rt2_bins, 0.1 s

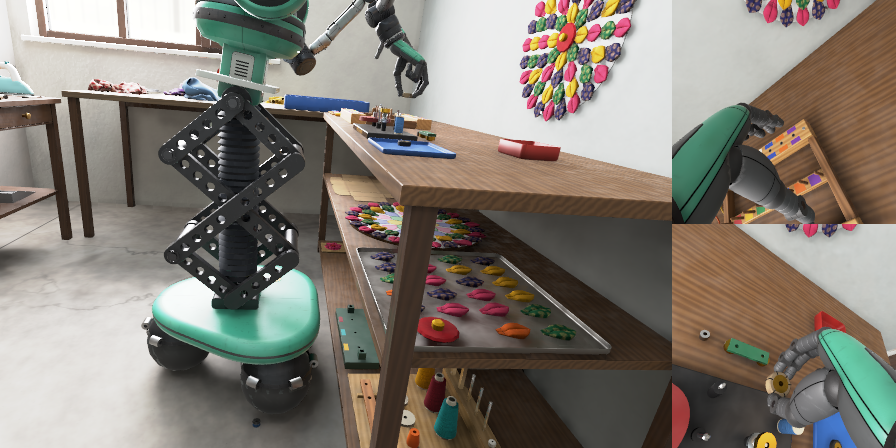R 440 15 930, 0 0 -100, 98 -22 0, 24, tips 15 28 124, 23 66 125, 6 66 126, -10 43 56, -22 42 51. L 468 391 1051, 0 0 -100, -100 0 0, 96, tips 15 12 123, 21 -106 124, 4 -106 125, -13 -107 122, -28 -104 102. Base. Camera 119 -1169 916, 12 94 -31, 99 -10 9

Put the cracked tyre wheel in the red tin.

0 144 114 128 130 128 132 232 128 130 127 128 127 128 128 128 128 128 128 128 128 128 128 128 128 128 128 128 128 0 128 128 128 128 128 128 128 128 128 128 128 128 128 128 128 128 128 128
